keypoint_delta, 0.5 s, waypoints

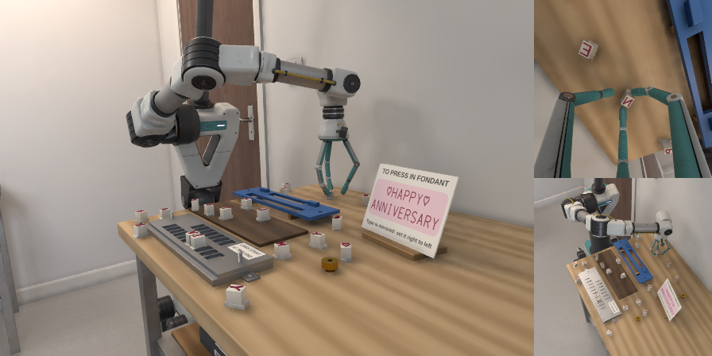R 182 241 1042, 0 100 0, -93 0 36, 37, tips 0 -25 199, 21 12 200, -22 12 200. Camera 268, -1 19 98, 100 4 0

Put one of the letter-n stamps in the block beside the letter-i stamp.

R500500500485500506515500494t500506500i496497500m505497500
